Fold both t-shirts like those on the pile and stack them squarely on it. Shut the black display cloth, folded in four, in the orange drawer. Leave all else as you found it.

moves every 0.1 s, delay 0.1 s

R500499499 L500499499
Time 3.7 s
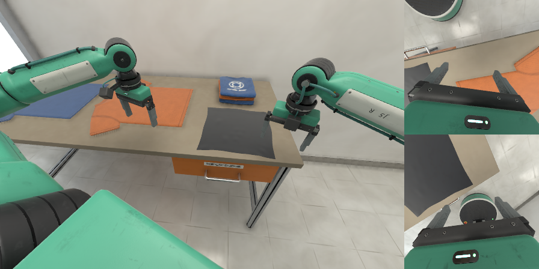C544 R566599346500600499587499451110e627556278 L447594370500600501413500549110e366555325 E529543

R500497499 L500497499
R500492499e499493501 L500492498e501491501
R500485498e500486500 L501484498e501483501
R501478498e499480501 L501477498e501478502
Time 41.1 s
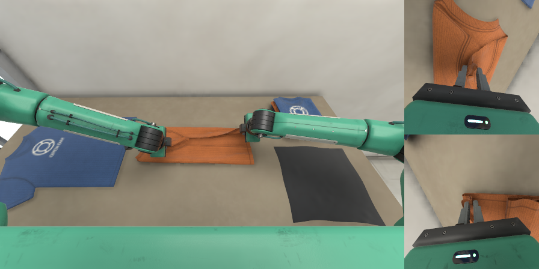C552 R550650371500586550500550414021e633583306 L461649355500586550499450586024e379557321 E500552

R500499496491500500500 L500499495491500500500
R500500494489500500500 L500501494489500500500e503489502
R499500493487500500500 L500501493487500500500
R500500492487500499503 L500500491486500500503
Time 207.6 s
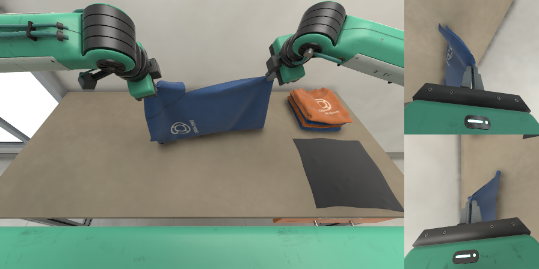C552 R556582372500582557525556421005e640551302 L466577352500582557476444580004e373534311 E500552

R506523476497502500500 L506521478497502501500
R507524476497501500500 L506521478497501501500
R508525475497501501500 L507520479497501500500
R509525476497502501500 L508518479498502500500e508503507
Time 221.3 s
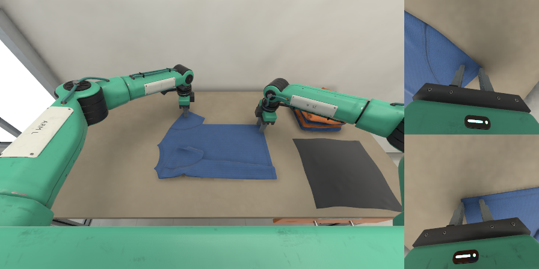C553 R570654380500600500500500400037e630577311 L481654406500600500499500600035e421576336 E500552

R499501499 L499501499
R499503499 L499503499
R499505499 L499505499
R500504499500500500497 L499505499
R500504499 L499505499500500500503
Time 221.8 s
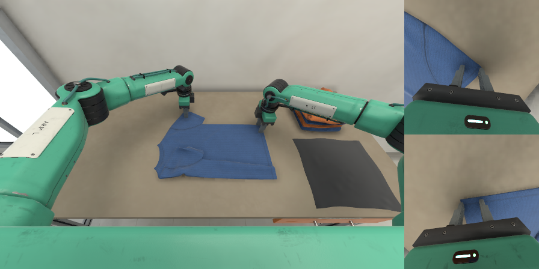C553 R570655380500600500500500400037e629578311 L481655406500600500499500600034e422577336 E500552

R499504499 L499504499
L499503499
R500503500 L499503499500500500497
hold
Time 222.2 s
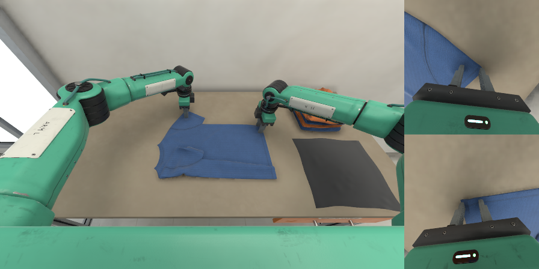C552 R570656380500600500500500400034e629578312 L481655406500600500499500600037e422577337 E500552

R500502499500500500497 L499503498500500500497
R500502498500500500508
R500502498501500500497 L499502497500500500497
R500502497
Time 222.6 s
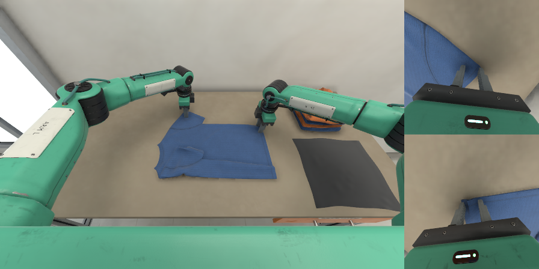C552 R570656380500600500500500400032e629578312 L481655406500600501499499600031e422577337 E500552

R499502496500500500492 L499502496499500500497
hold
R499502497500500500497 L500503497500501500497
L499503496
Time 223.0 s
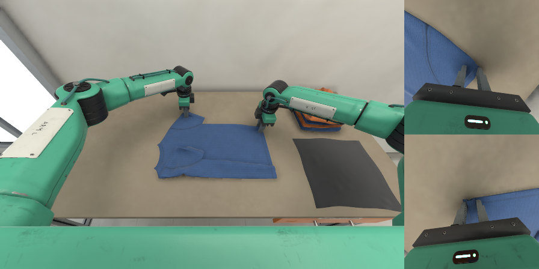C552 R570656379500600500500500400024e630578311 L481655405500600500499500600026e421577337 E500552

R500502497500500500497 L499502496500500500496
R500503496 L499502496
R500503496500500500497 L500503497500500501496
R500502496 L500503497
